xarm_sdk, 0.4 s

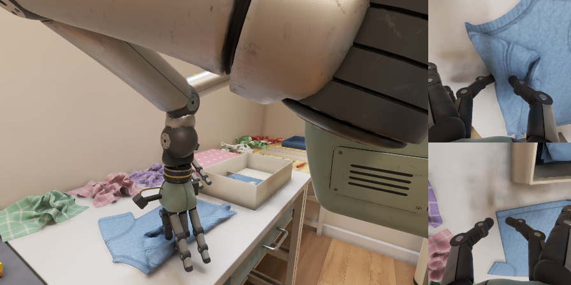R 583 -139 49, -8 -1 -100, -100 -1 8, 20, tips 0 -20 145, 23 103 129, 0 18 146, -23 103 129. L 399 91 25, 3 1 -100, 94 -34 3, 22, tips 0 25 145, 23 -103 129, 0 -15 147, -23 -96 134. Base. Camera 66 456 352, 54 -82 -19, -83 -55 5
right.set_servo_cartesian([582.7, -139.0, 49.3, 175.5, -0.4, -89.5])
right.set_gripper_position(136)
right.move_thumb(0.0, -19.8, 144.8)
right.move_index(23.0, 102.8, 129.1)
right.move_middle(0.0, 18.1, 146.4)
right.move_ring(-23.0, 103.1, 128.7)
left.set_servo_cartesian([399.3, 90.7, 25.1, 178.3, -1.1, 70.3])
left.set_gripper_position(149)
left.move_thumb(0.0, 25.2, 144.8)
left.move_index(23.0, -102.6, 129.0)
left.move_middle(0.0, -14.6, 146.5)
left.move_ring(-23.0, -96.4, 134.5)
base.move(0.0, 0.0, 0.0)

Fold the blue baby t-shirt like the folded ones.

right.set_servo_cartesian([582.6, -139.0, 49.3, 175.5, -0.4, -89.5])
right.move_thumb(0.0, -19.8, 144.9)
right.move_index(23.0, 102.0, 129.8)
right.move_middle(0.0, 18.3, 146.3)
right.move_ring(-23.0, 102.3, 129.4)
left.set_servo_cartesian([396.1, 97.3, 50.4, 179.1, -0.7, 74.6])
left.set_gripper_position(338)
left.move_thumb(0.0, 34.8, 144.8)
left.move_middle(0.0, -33.4, 146.6)
left.move_ring(-23.0, -100.7, 130.2)
base.move(0.0, -0.2, 0.0)
